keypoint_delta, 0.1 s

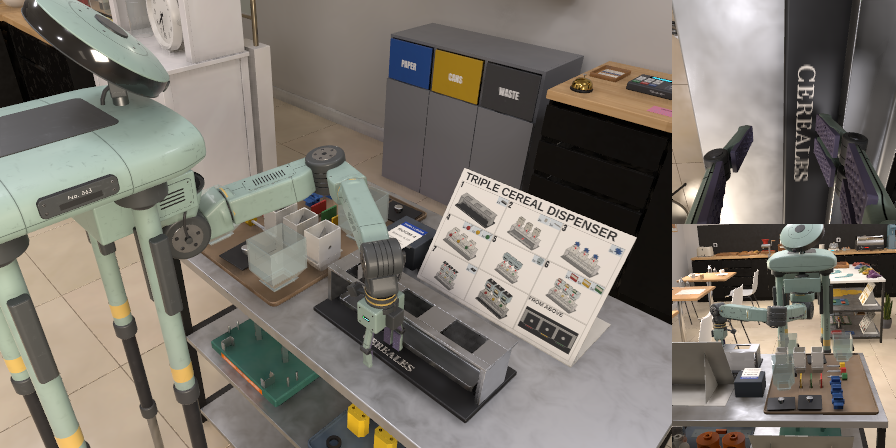R 97 853 838, 5 100 5, 73 -6 69, 64. Base. Camera 892, 0 54 84, 100 0 0

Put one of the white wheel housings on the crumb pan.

R493481493489495491489505491 B500500500
